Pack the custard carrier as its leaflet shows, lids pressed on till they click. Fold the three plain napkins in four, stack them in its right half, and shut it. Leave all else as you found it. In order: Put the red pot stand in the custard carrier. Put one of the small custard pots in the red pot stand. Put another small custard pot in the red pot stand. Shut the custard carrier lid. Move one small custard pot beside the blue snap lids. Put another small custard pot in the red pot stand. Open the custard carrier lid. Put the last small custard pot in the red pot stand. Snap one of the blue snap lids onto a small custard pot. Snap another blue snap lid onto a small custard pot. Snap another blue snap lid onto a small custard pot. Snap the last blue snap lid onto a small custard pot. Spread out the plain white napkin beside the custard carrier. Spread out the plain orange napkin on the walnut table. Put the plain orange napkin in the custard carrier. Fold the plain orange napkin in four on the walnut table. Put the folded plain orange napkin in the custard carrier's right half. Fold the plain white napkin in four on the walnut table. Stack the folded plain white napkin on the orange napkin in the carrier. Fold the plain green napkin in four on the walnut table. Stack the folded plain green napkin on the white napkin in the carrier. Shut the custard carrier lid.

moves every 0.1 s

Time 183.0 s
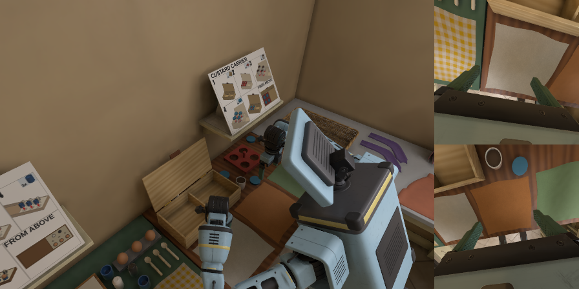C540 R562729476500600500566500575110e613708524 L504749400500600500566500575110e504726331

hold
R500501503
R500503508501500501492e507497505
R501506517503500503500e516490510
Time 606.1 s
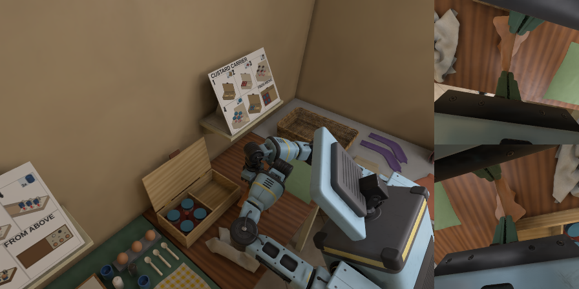C540 R543743464506600496435500424002e614705483 L561747451488599510565500576002e526709382

R500485500e501486497 L500486500503500502500e500483497
R500486500 L500488500502500502500e500485497
R500490500 L499491500501500502500e500489498
R499492500 L499493501e501491498
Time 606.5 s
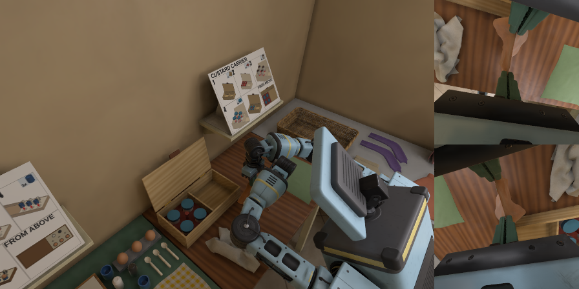C540 R543738464506600496435500424002e614700481 L561742451485598513565500576002e526702381

R500496500 L500496500501500501500
R500498500
hold
hold
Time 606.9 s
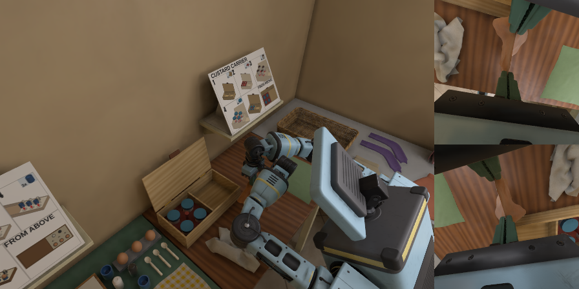C540 R543737464506600496435500424002e614699481 L561741451484598514565500576002e526701381

hold
hold
hold
hold
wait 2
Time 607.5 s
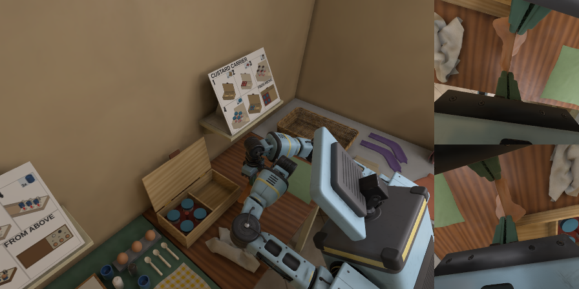C540 R543737464506600496435500424002e614699481 L561741451484598514565500576002e526701381

hold
hold
hold
hold
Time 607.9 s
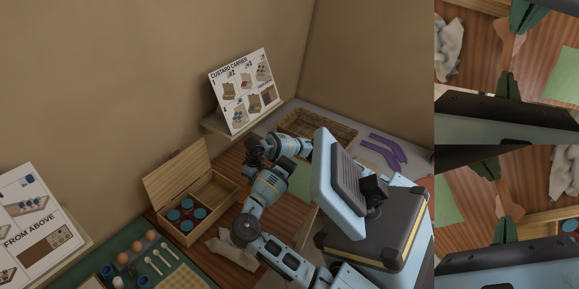C540 R543737464506600496435500424002e614699481 L561741451484598514565500576002e526701381

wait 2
L499501501501500501500
L499502501502500502500
L499504501504500504500
L498506501505500507500
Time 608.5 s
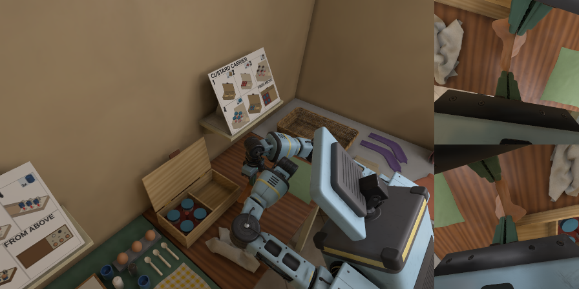C540 R543737464506600496435500424002e614699481 L561742451481597517565499576002e526701380

L497507502506500508500
L498507502507500508500
L498508502507500508500
L498508502507500508500
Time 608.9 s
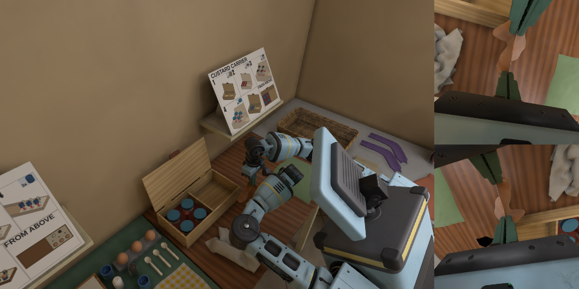C540 R543737464506600496435500424002e614699481 L559745452469591526565500576002e526702380

L497508503507500508500
L497508503507500508500
L497507502507500508500
L498506502507500507500
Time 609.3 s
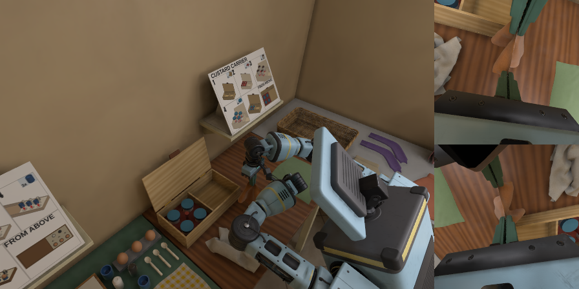C540 R543737464506600496435500424002e614699481 L558749453458583536565500576002e525703380

L498505502505500505500
L499504501502500503500
L500502500501500502500
L500500500e500496500
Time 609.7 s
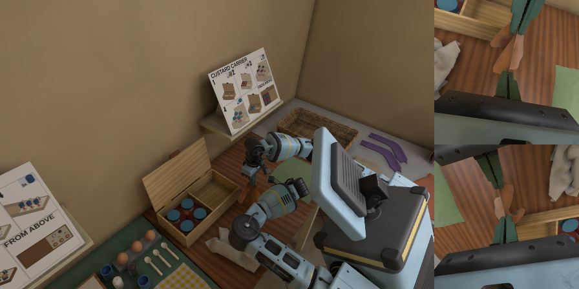C540 R543737464506600496435500424002e614699481 L558750454453579540565500576002e526703381

hold
hold
hold
hold
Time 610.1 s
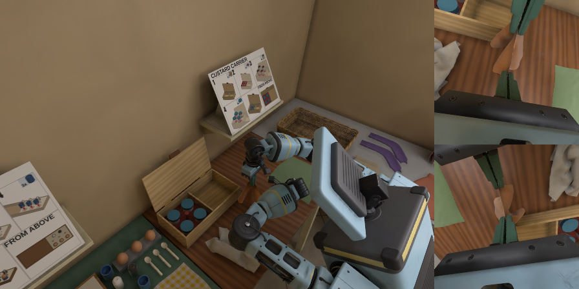C540 R543737464506600496435500424002e614699481 L557750454453579540565500576002e526702380

hold
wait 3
L500500500500500500514
L500500500500500500506
L501500500500500500508
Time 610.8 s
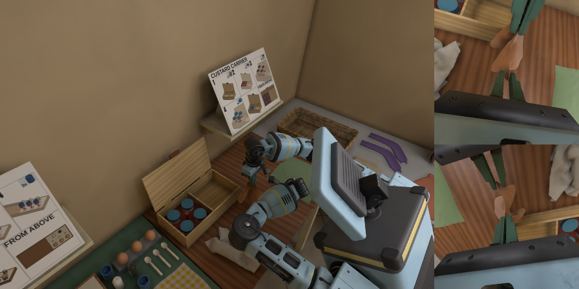C540 R543737464506600496435500424002e614699481 L557750454453579540565500576006e526702380

L502499499501500501500
L503498497502500502522
L505498495503500504500
L507499493505500506505
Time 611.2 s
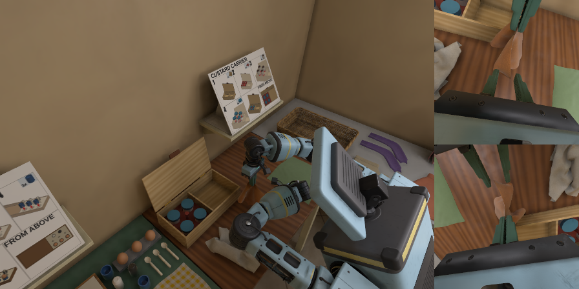C540 R543737464506600496435500424002e614699481 L559750452450575543565500576038e526702381

L508502493506500507500
L508506493506500507500
L506509494506500507500
L504510496505500506500
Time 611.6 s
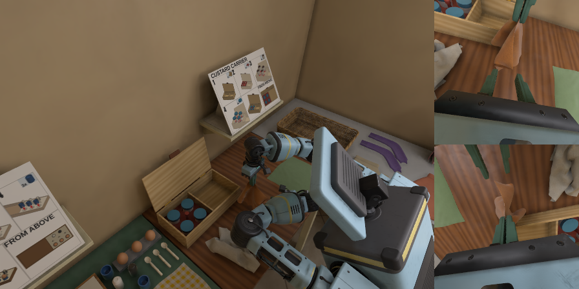C540 R543737464506600496435500424002e614699481 L562752449442565549565500576038e528703384

L503508497503500504500
L502505498502500502503
L501503499
hold
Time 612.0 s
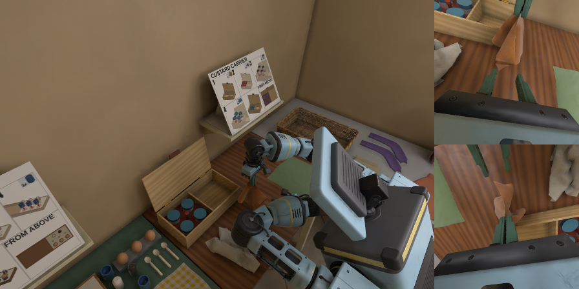C540 R543737464506600496435500424002e614699481 L563754449441562551565500576041e529704385

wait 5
R500499500500499500500
R500498500500498500500 L501499500500500501497e504495503
R500497500500497500500 L502499500501500502497e504492504
R501496501500495500500e501494499 L502499501e505491505
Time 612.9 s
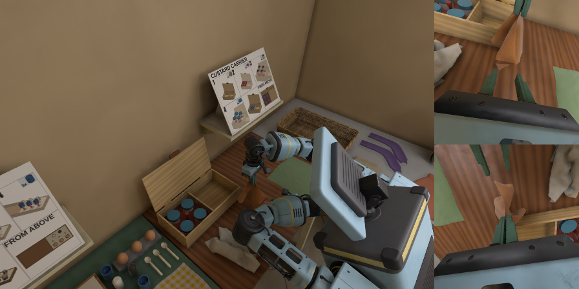C540 R543736464506600496437500422002e614699481 L563754449440561551565500576038e530703386

R501494501500493500500 L503499501502500501500e506489504
R500492501500493500500 L503498501502500502500e507490505
R500492500500491500500e500492497 L504498501502500503500e508490506
R501491501500489500500e502488497 L504497501503500503500e509489507
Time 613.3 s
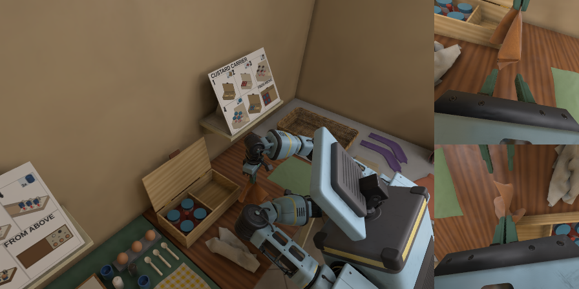C540 R543733464506600497447501415002e614696480 L565754449438558553565500576038e533698388

R501488502500488500500e501488497 L505496502503500504500e510487506
R501488502500487500500 L505497502503500504497e511490508
R501487501500486500500 L505496503503500504500e511491508
R501488501500486500500 L505496503503500504500e512490508
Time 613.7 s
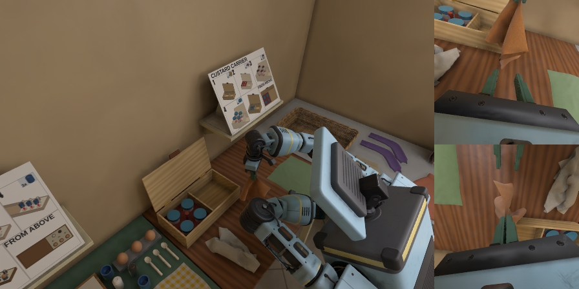C540 R544728465507600498465500406002e615691478 L567752450435551556565500576035e537694391

R501487501500487500500e500489495 L504494503504500504500e513488507
R501487501500487500500e501487494 L504494503504501504500e512489506
R500487501500486500500e500490494 L504494504504501504500e511492506
R500487501500486500500e500493495 L503494505503500504497
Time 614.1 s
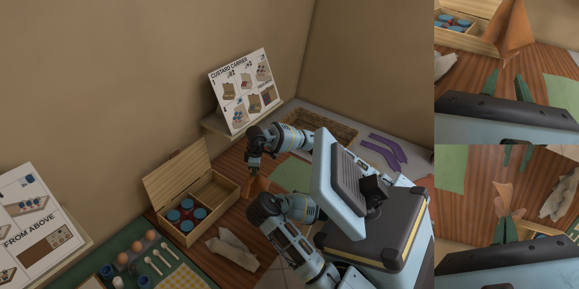C540 R544722465507600499485500401002e615687476 L569749452432543559566500575035e543689394

R501487502500486500500e501490495 L502494505503500504500
R501488502500486500500e501488494 L502494505503500504500
R501487502500486500500e501490494 L502493505504500504500
R501487501500487500500 L501493505504500504500
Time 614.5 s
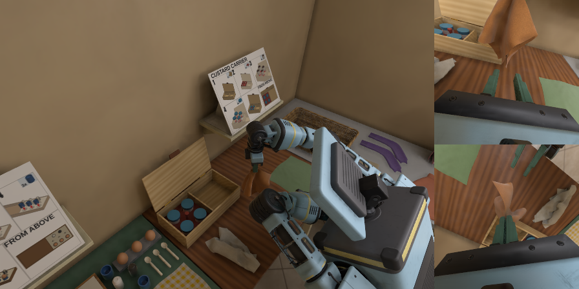C540 R544716466507600501507500400002e615683474 L569747454429536561565500576032e546688396

R501487501500487500500 L501493506503500504500
R500488501500487500500 L500492506503500504500
R500489502500487500500 L499493506503500503500
R501490502501488500500 L499494505502500503497
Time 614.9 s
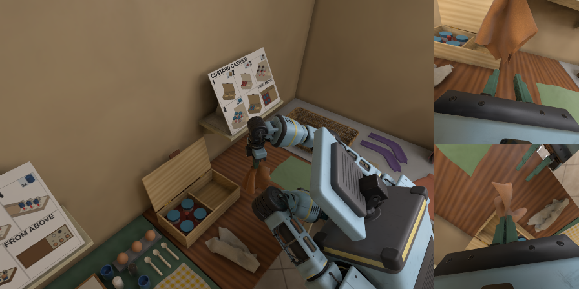C540 R545711467506600502527500404002e615680471 L569743457428529563565500576032e548687398

R501491501501490500500 L500495504502500502500
R501492500500492500500 L500495504502500502500
R500494500500494500500 L500496504
R500495500500495500500 L499497503501500501500
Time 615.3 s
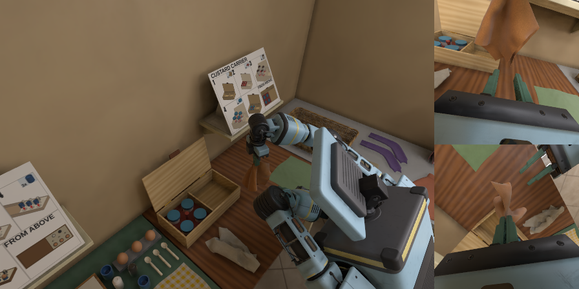C540 R545708467506600503539501408002e615679470 L569741458427525563565500576029e549686398

R500496500500496500500
L500499501501500501500
R500499501500499500500
hold
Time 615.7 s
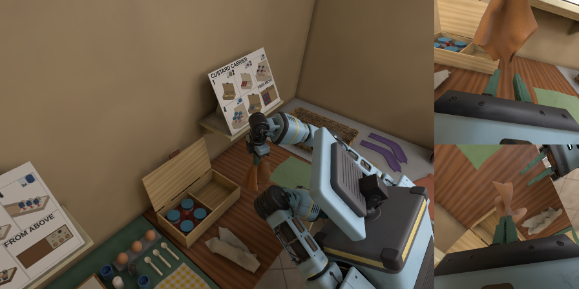C540 R545706467506600504543501410002e614678469 L569741459426524563565500576029e550686399

R500500500
hold
hold
hold
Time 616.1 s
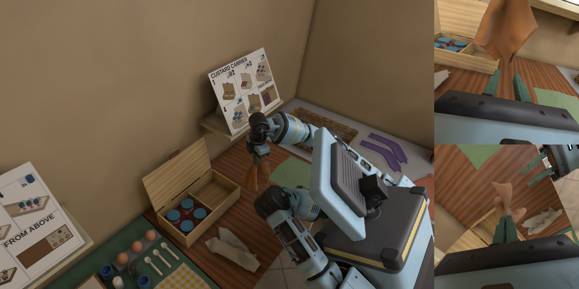C540 R545706467506600504543501410002e614678469 L569741459426524563565500576029e550686399

hold
hold
hold
hold
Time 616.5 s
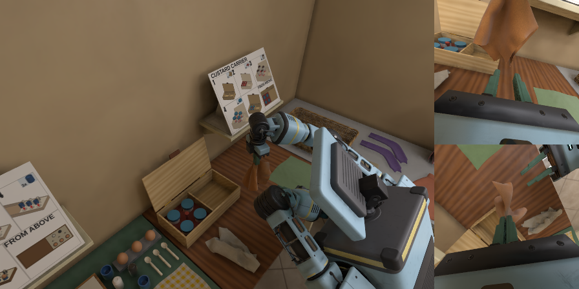C540 R545706467506600504543501410002e615678469 L569741459426524563565500576029e550686399

hold
hold
hold
hold
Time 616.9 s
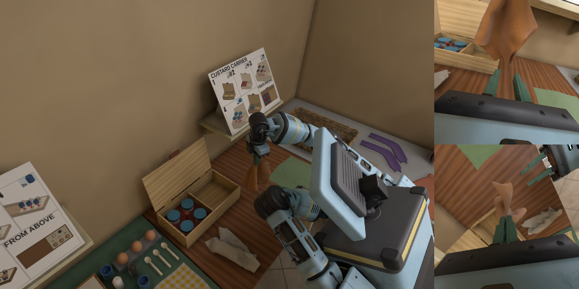C540 R545706467506600504543501410002e614678469 L569741459426524563565500576029e550686399

hold
hold
L499500501
L498500502500500500497
L496501505
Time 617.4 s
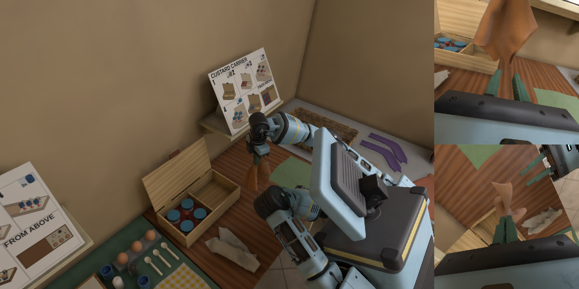C540 R545706467506600504543501410002e614678469 L569741459426524563565500576026e549686398

L494501507500500500497
L493502509e499498499
L492502511500501500497
L492502512
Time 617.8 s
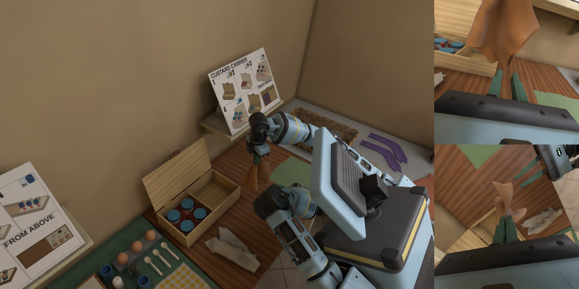C540 R545706467506600504543501410002e615678470 L565741464427524564566500575020e549686398

L492502511
L493502510
L494502508499500500497
L496501506
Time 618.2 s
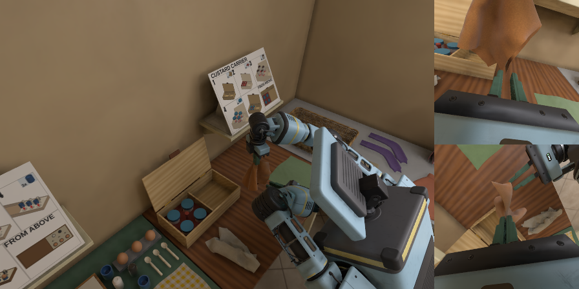C540 R545706467506600504543501410002e615678470 L562742468427524564566501575017e548687398

L498501503500500500500
L499500501
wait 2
L500500500
L499500501500500500496
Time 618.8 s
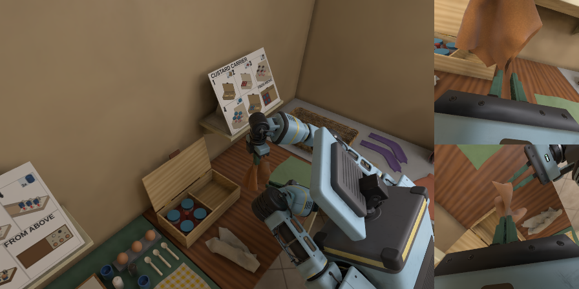C540 R545706467506600504543501410002e615678470 L562742469427524564566501575017e548688398

L497501503
L495502505e500500500
L493503507e500500500
L493503508e500500500
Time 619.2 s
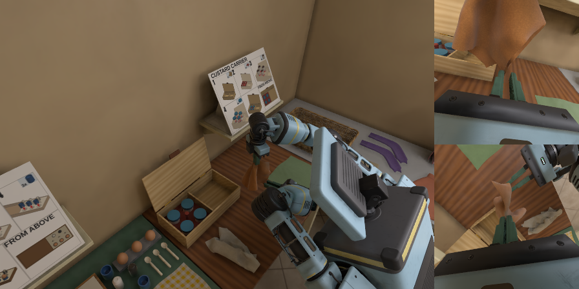C540 R545706467506600504543501410002e615678470 L560743471427524564566501575013e548688398

L492503507
L493503506
L495502504
L498501502
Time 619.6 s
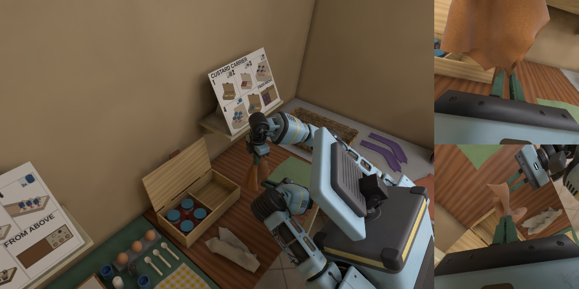C540 R545706467506600504543501410002e615678470 L557744473427524564566501575013e547689398

L499500501
hold
hold
L500500500500500500493
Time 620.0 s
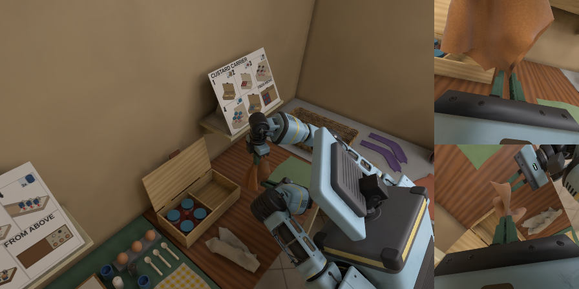C540 R545706467506600504543501410002e615678470 L557744474427524564566501575013e547689398

L500500500500500500487
hold
hold
hold
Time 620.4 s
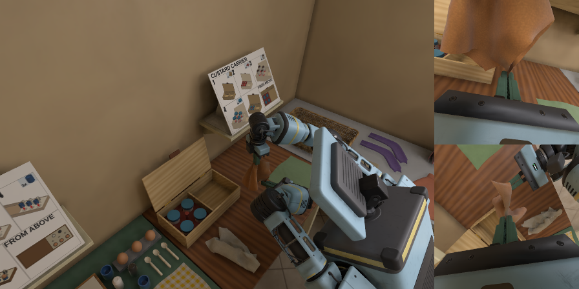C540 R545706467506600504543501410002e615678470 L557744474427524564566501575002e547689398

hold
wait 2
R500500501 L500499499
R501500501499500501500 L500498497499501499500
R501501502499499502500 L500497495498502498500
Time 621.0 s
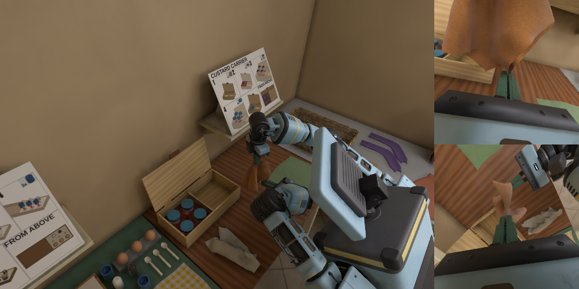C540 R545706467505600503543501410002e615678470 L557744473427525564566501575002e546688397

R502501503499498502500 L500496493497503497500
R502501504498498503500 L500494490496505496500
R502501505498498504500 L500493487496505496500
R503502505498498505500 L501491486495506495500
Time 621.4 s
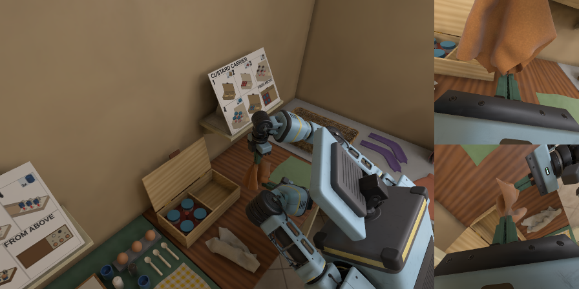C540 R546707469500600501546501411002e618679475 L557742469433532567571501570002e541684391

R503502505497497505500 L500491485494507495500e486484476
R503501506497497505500 L499490485494507495500
R503502506497497505500 L498490485494507494500
R504502506497497505500 L497489486493508494500
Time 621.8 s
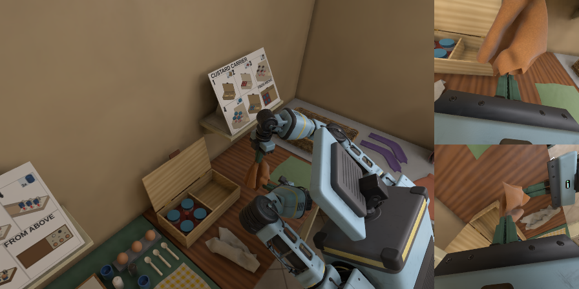C540 R547707471493600497549501413002e624680482 L557738463442542570577501564002e535678380

R504503505497496504500 L496489486492508494500e481495468
R503504505497496504500 L495488487491509495500e479501467
R503505505497496504500 L493488488490510495500e482502467
R504505506497496503500 L492487488490510495500e484503467
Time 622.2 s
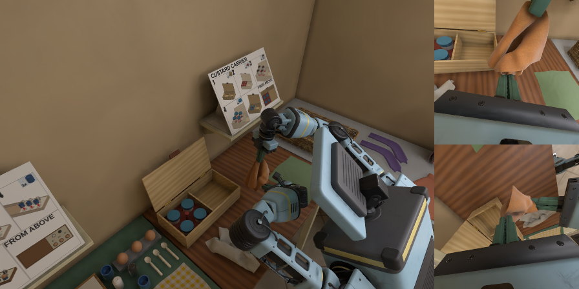C540 R549709474487599492554501416002e628683488 L555733457455555570585502553002e526677365

R504505505497495503500 L492486489490509495500e485504469
R503505505497495503500 L491486489490510495500e489504473
R503505505497496503500 L491487490490511495500
R504506505496496503500 L492487492489511496500e493503481
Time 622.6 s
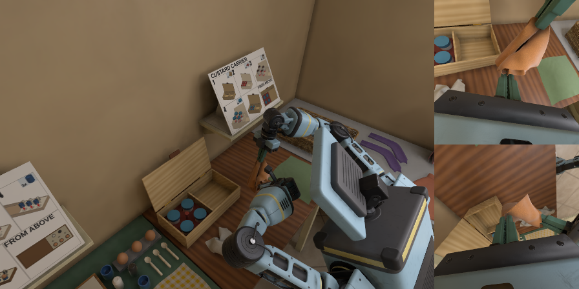C540 R550712476483597486560499420002e632686492 L551726451473570566593501537002e521678352

R504506504496495503500 L492487493488511497500e494507489
R504506504496495504500 L491488494488511497500
R504507504496496504500 L491489495488512497500
R504507503496496504500 L491489496488512498500
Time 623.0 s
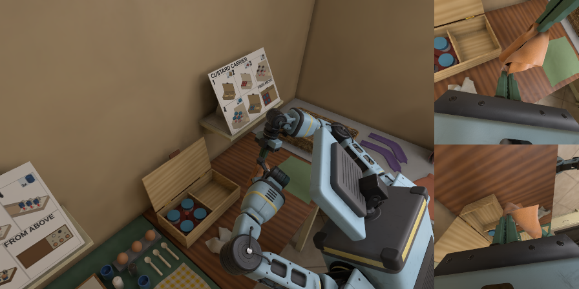C540 R552714478478595479566498425002e636690497 L547720449488582556598501520002e520680349

R504506503497495504500 L491489496488512499500
R504507504497495503500 L492490497489511499500
R504506503497496503500 L492491497489510499500
R503505503497497503500 L493492497491509499500
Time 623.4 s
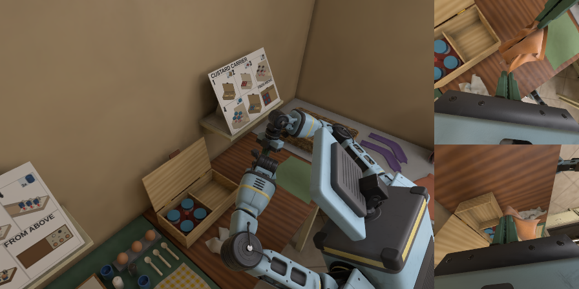C540 R554717480475593473571498429002e640694500 L543716447498591542600501503002e520680352

R502504502498498502500 L495494498493507499500
R501503501499499501500 L496496498496504500500
R501502501499499500500 L498497498498502500500
L498498499499501500500
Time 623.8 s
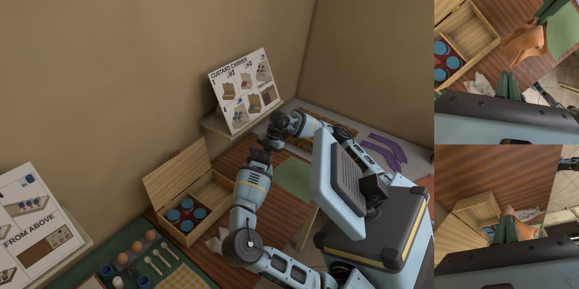C540 R554718480473591469573498431002e641696502 L542714446502594535600500495002e521680354

hold
hold
L500499499
hold
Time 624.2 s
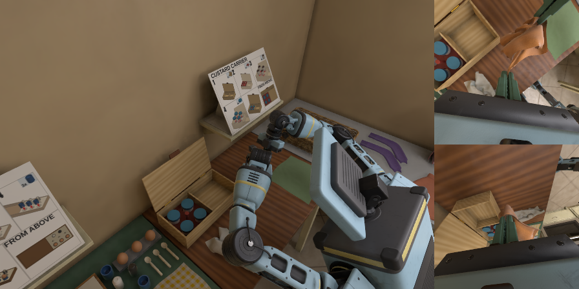C540 R554718480473591469573498431002e641696502 L542714446502594534600500494002e521680355

hold
hold
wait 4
R501501501501500500505
L499499500
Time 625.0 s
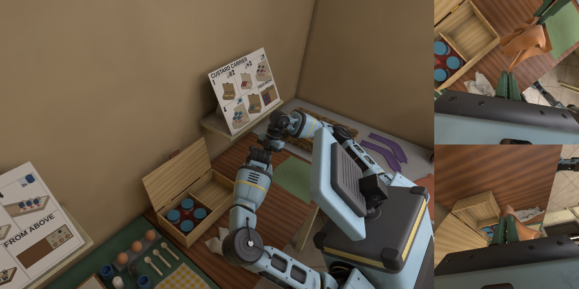C540 R554718480473591469573498431004e641696502 L541714446502594534600500494002e521680355

R501500501500500500512
L501499501
R500499501499500501510 L501498502499502500500
R501498502498500502500 L500496502498504501500
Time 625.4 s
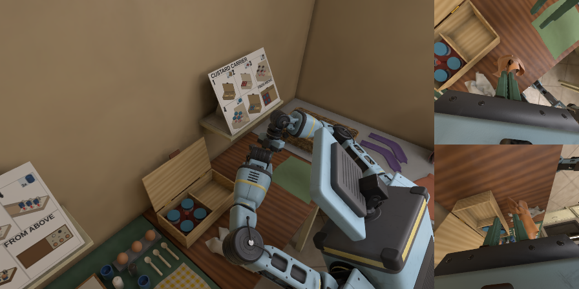C540 R555718480472591468573498432027e642697502 L541713447503594533600500493002e522680355

R503496504497499503505 L499495502497505501500
R505494505496499505500 L498494501496507501500
R506493506495500506504 L497493500496509501500
R506494506494499506500 L497493500495510501500e505496508
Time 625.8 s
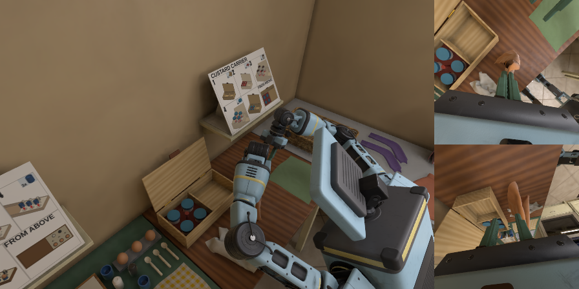C540 R557716483466586462574499432036e646699504 L540710447505596527598500481002e523679359

R505494506494499506500 L497492500495510502500e507493510
R505496505493500506500 L497492500494509503500
R505499502493499507500 L497493500493509504500
R505502500492499508500 L497492500493508505500
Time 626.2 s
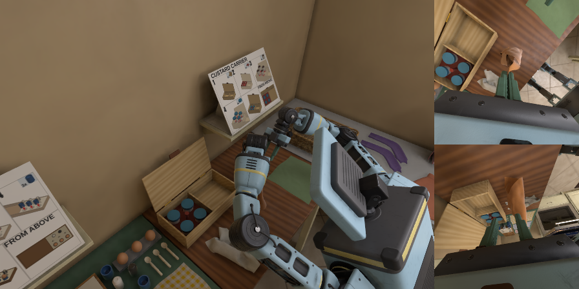C540 R559714484458578453575500433036e652703507 L539706447504598517594502467002e526676364

R505503498491500508500 L498491500493507506500
R505504498492500508500 L498491501492507507500
R504504498492499508500 L498492501492507507500
R504504498491499508500 L498492501492507506500
